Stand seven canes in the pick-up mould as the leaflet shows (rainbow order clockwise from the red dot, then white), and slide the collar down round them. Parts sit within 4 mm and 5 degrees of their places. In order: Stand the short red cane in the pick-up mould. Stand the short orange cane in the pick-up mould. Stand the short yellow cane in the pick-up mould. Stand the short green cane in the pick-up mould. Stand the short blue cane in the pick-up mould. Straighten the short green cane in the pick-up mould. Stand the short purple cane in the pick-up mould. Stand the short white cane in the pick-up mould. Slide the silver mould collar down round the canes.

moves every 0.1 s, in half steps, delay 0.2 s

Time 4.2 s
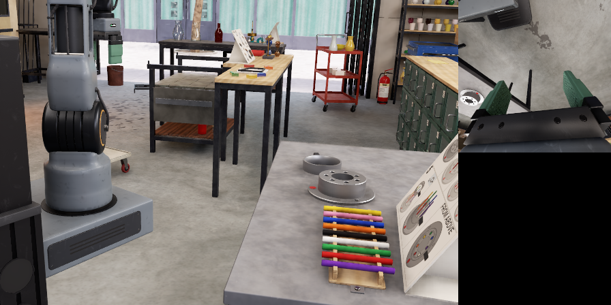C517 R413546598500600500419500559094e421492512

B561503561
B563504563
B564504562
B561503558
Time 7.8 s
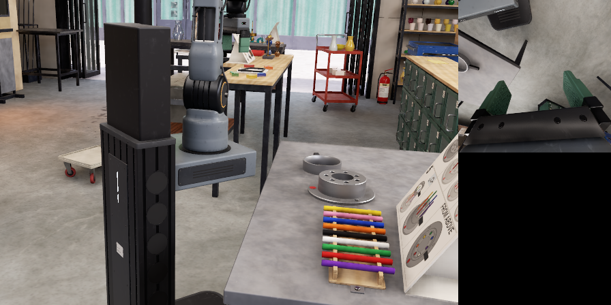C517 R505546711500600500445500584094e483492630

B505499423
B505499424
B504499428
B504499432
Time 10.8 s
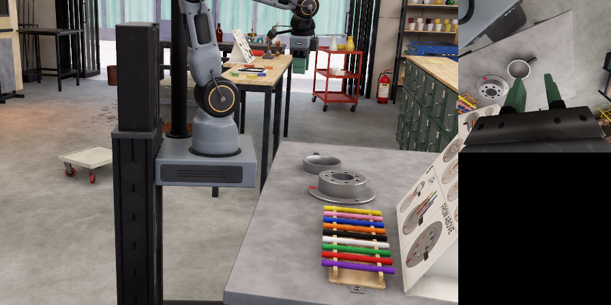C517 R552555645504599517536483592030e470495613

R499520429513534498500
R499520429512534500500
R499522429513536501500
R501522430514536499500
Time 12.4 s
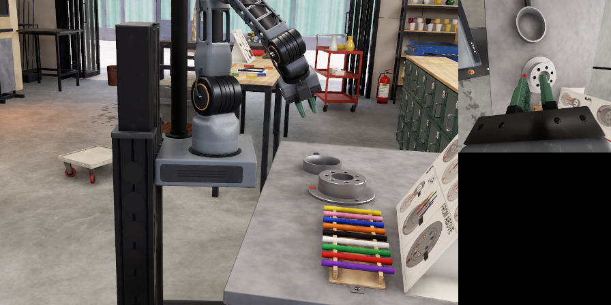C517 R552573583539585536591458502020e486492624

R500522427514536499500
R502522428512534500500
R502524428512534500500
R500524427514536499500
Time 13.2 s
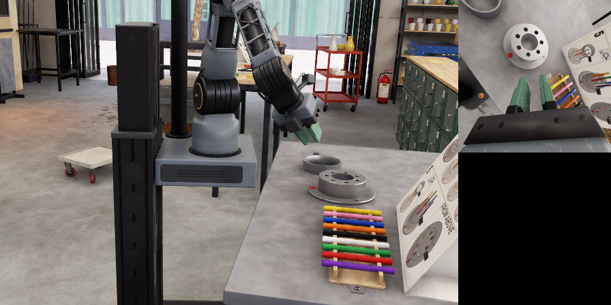C517 R552583551557577529576463447020e498495599

R500524427514534499500
R500524427512536500500
R500524427512536500500
R498524426513534498500
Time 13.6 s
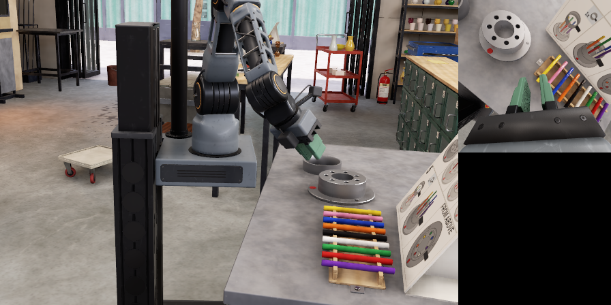C517 R552588535564574521559470425020e500499587

R498524426514534499500
R498524426514536499500
R500524427513536498500
R500524427513536498500
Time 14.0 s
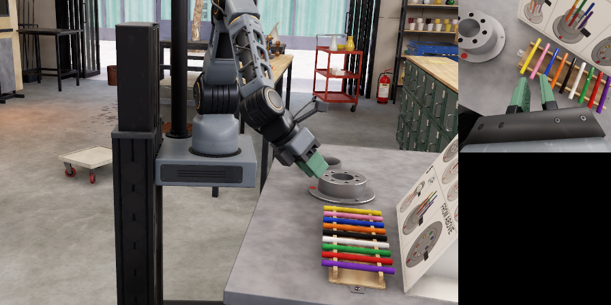C517 R551593518569572511537478410020e501505577

R498524426513536498500
R497526425514536499500
R498528419513534501500
R499532413512532500500
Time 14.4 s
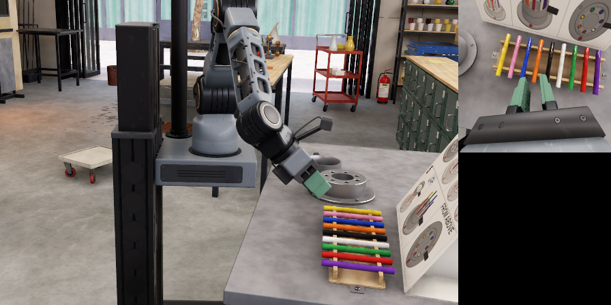C517 R551598504571571501515487402020e501512567

R498534412510528499500
R497534416506520499500
R498530431503510499500
R500526451500504500500
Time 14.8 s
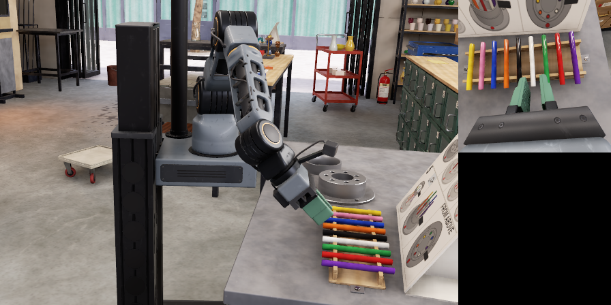C517 R550605486570571492490498400020e502524557

R500514474
R501504491
hold
hold
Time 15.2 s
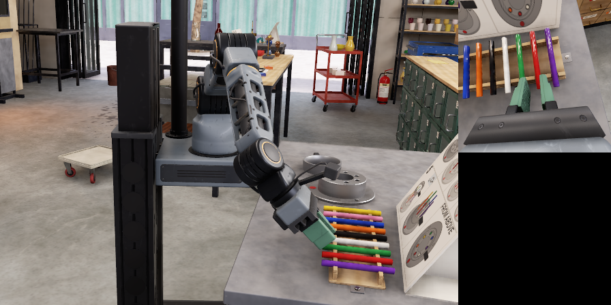C517 R550611472570571488483500401020e502534550

R501510498
R503522495
R503528495
R502526497
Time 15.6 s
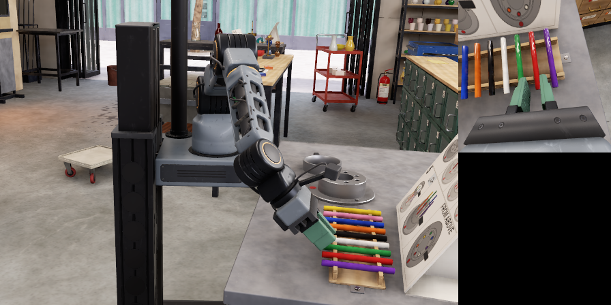C517 R550612472570571488483500401020e502535550

R501522498
R501518498
hold
hold
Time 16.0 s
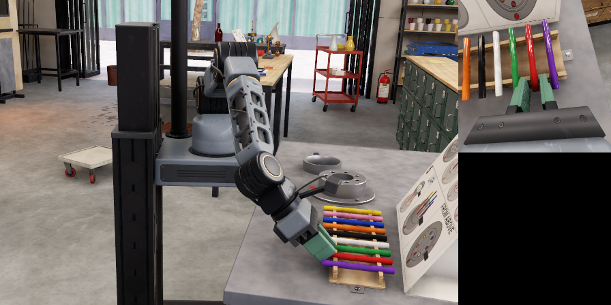C517 R550617471570571488483500401020e503539548

hold
R499500502500502500480
hold
R500500500500500500500
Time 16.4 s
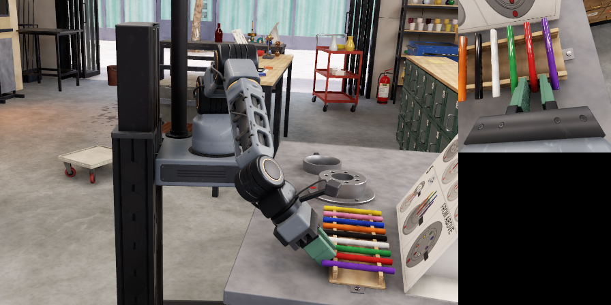C517 R550619471570571488483500401020e503540548

hold
hold
hold
hold
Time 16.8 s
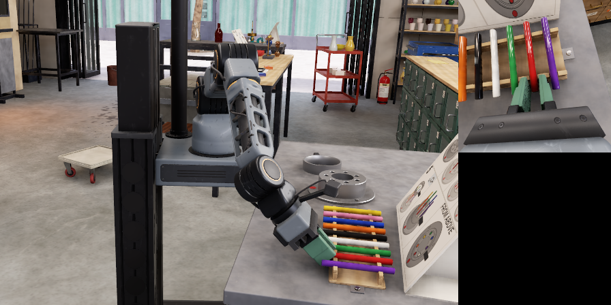C517 R550619471570571488483500402018e503540548

hold
R502490501
R502474504
R506458513499498502500
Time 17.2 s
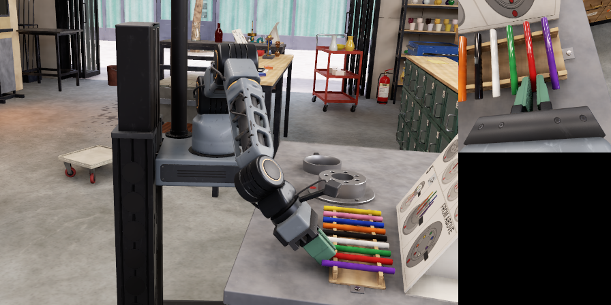C517 R550619471570571488483500402010e503540548

R512446526500496504500
R519444545498494511500
R527446563495490520500
R529452574495484527500
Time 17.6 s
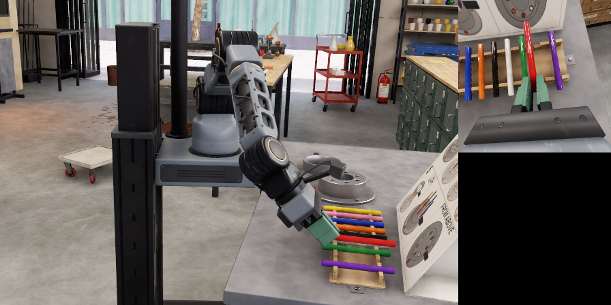C517 R552609475568572488484499401010e503533552

R531458580496482530500
R531464580493484531500
R531468583493482531500
R533472584495482532500
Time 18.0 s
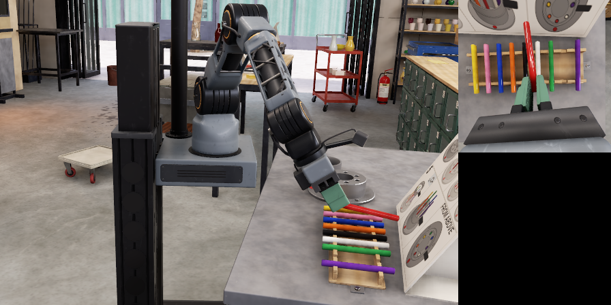C517 R559599491553584491496492400010e508518564

R534474582495484532500
R533474584493484531500
R533476584493482531500
R534478582494482529500
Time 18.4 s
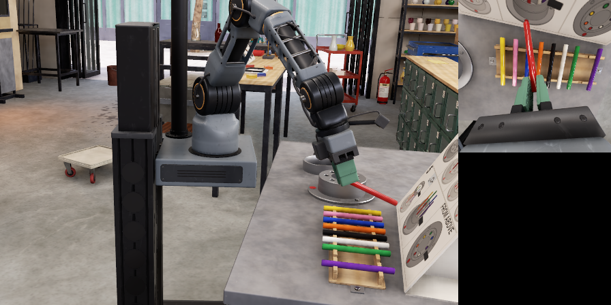C517 R566593510533594492511488401010e512508577

R533478584496482530500
R533478584495484532500
R535480585493484531500
R533482584494484529500
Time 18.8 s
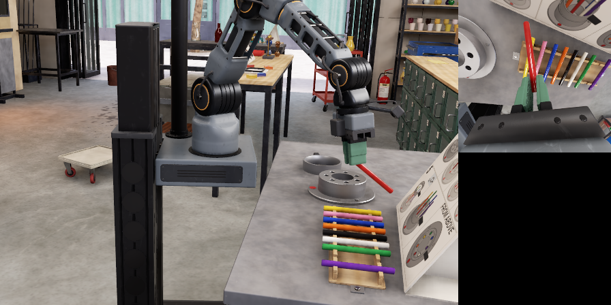C517 R573588528511599490527487405010e516503588

R531482583494484529500
R534482582493482531500
R536482583495482532500
R535484585495484532500
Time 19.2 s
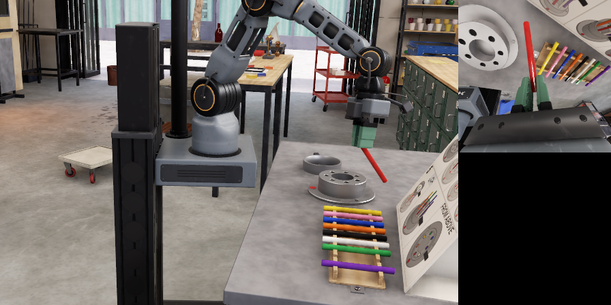C517 R580584546490598484541490409010e521502597

R533484584494484529500
R533484581495486527500
R531486573496490521500
R526490561497494512500
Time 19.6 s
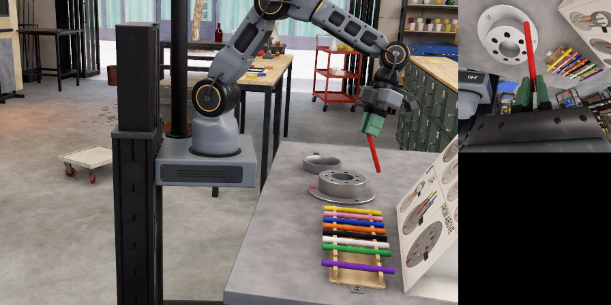C517 R588580565470592477554497416010e528504604

R522492549499496506500
R513496532
R506500513
R501500503
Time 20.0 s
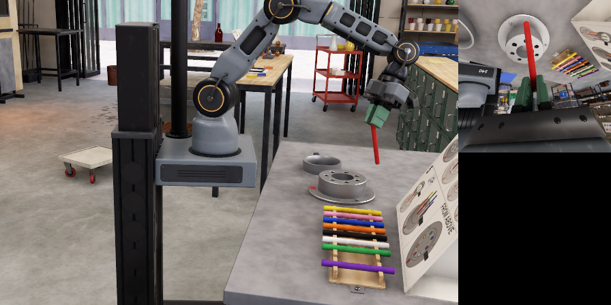C517 R593578577463589474558500418010e534506609

hold
hold
R482498498498500503500
R463494496496500507500
R446490493490500513500
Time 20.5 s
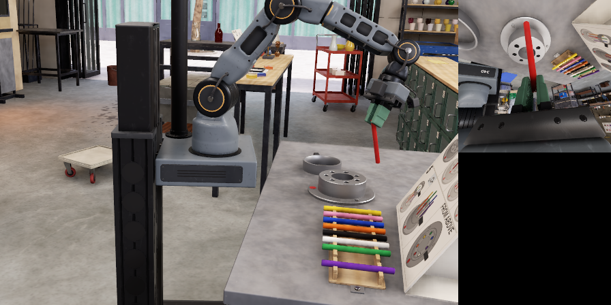C517 R593578578463589474558500418010e534506609

R435492491487500518500
R428496491485500521500
R422500490484500523500
R430508492486500522500
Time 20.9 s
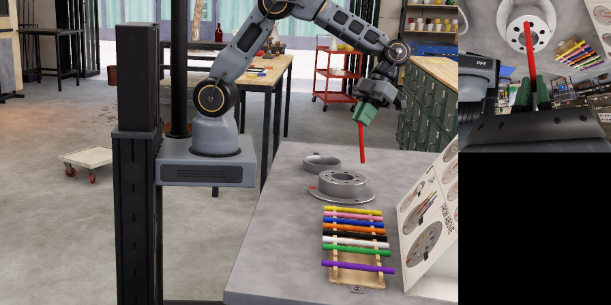C517 R582577577455584468558500418010e529503610

R445516494490500517500
R464522497494500510500
R479526499
R491518499
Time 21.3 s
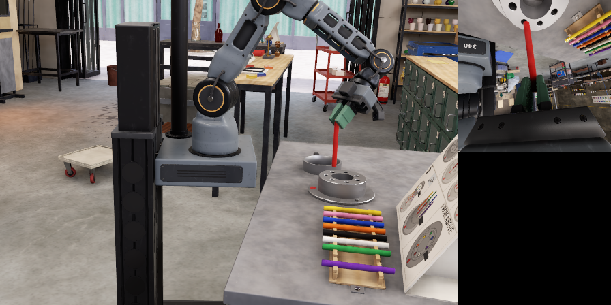C517 R568579575443572460558500418010e525501611

hold
hold
hold
hold
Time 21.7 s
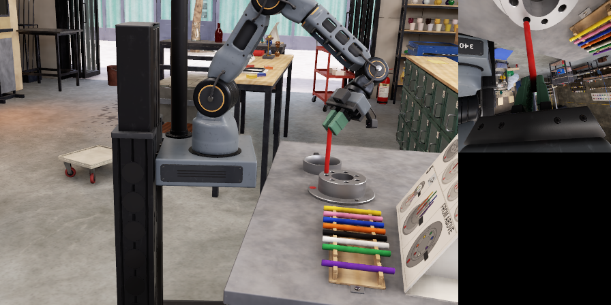C517 R565582575442571460558500418010e525501611

R502502501
R503504499
R501508498
R500510500
R499510502
R500510500
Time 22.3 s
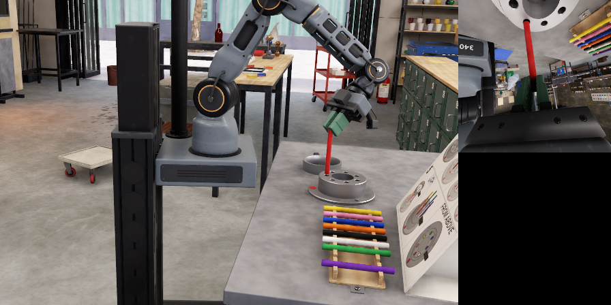C517 R565583575442571460558500418010e526501611

R500512500500500500500
R500512500
R500510500
R500510500
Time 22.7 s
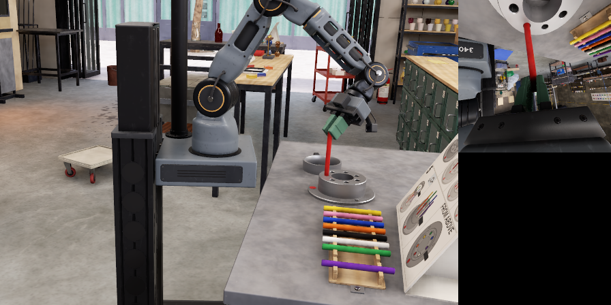C517 R565586575442571459558500418010e527502611

R500510500
R500510500
R500510500
R500510500
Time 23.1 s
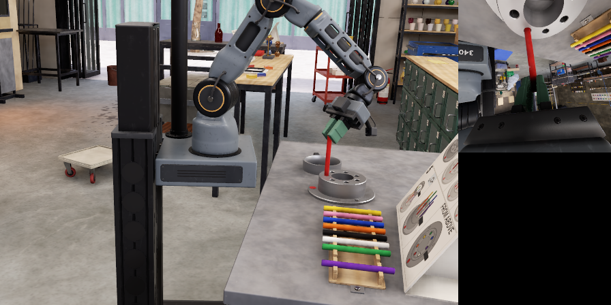C517 R565588575442571459558500418010e528502610

R500510500
R499510502
R499510502
R500510500
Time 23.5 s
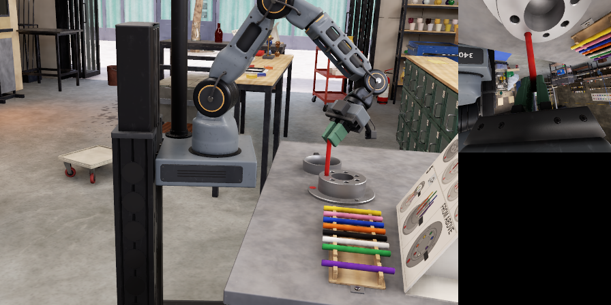C517 R565590575442571459558500418010e529503610

R500510500
R500510500
hold
hold
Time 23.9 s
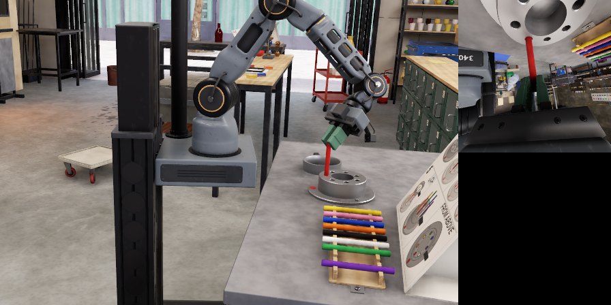C517 R565592575442571459558500418010e531504610

R500500500
hold
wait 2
R500500500500500500510
hold
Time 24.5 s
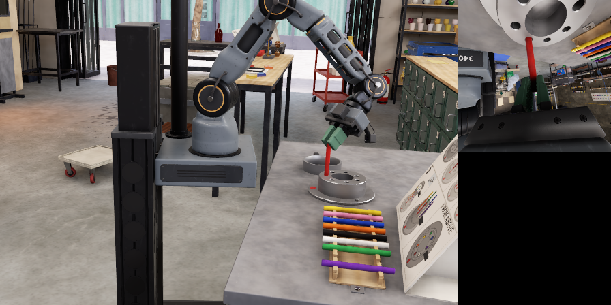C517 R565593575442571459558500418010e531504610

hold
hold
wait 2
R500492500
R500474500
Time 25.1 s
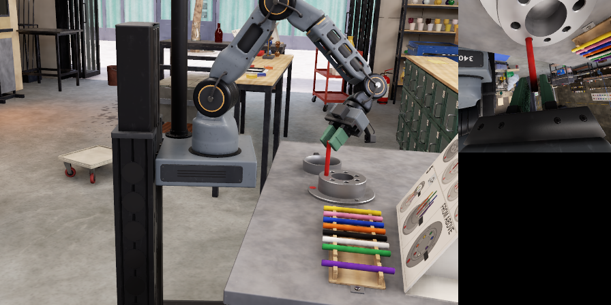C517 R565593575442571459558500418020e531504610

R499458494500502496500
R497448482503506488500
R495450466505508480500
R492468455507510474500
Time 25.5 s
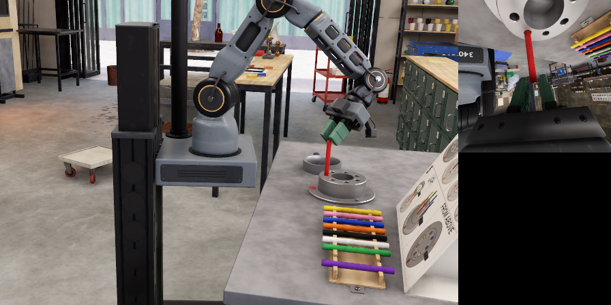C517 R565588575443571460557499418020e528502610

R493488451507512469500
R493502451505512468500
R492508448506512466500
R492512448508514467500
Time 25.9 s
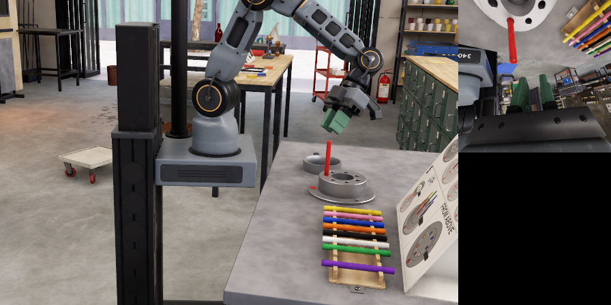C517 R563580566455583467550493414020e518498609

R493516451507514469500
R493518454507512469500
R493518454506512466500
R494520452506512466500
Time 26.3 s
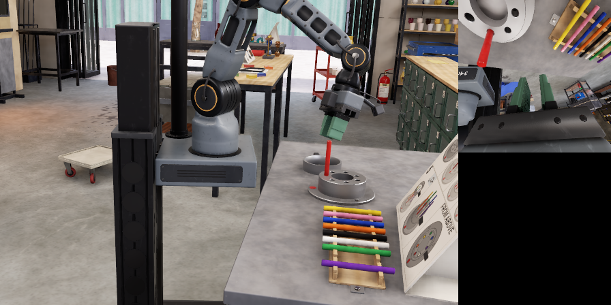C517 R562583554474593476538487409020e512496606

R494522452508512467500
R493522454508512467500
R493522454506512466500
R493522454505514468500
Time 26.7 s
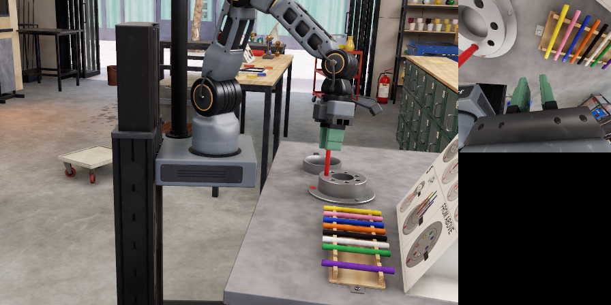C517 R560588544496598483526484405020e509496602

R493524454507514469500
R494524452508512467500
R493524454506512466500
R493524454505514468500
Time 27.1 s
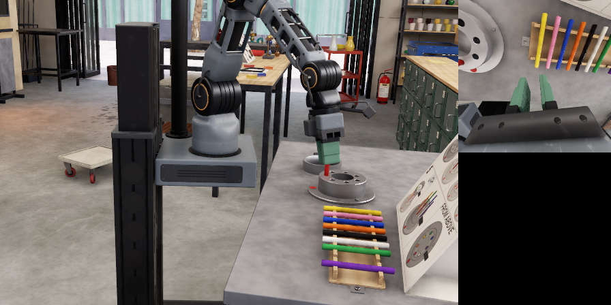C517 R559593534519597488512485402020e507497596

R493526454507514469500
R495526455508512467500
R494526456506512466500
R493526458505514468500
